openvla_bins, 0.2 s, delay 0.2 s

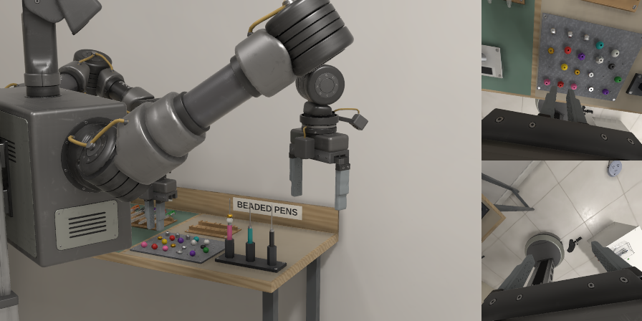R 142 66 1391, 1 98 21, 59 17 -79, 110. L -218 164 1928, 1 98 21, 85 10 -51, 20. Camera 640, -1 -98 -21

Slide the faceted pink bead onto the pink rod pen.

128 128 128 128 128 128 255 124 130 130 128 126 128 46
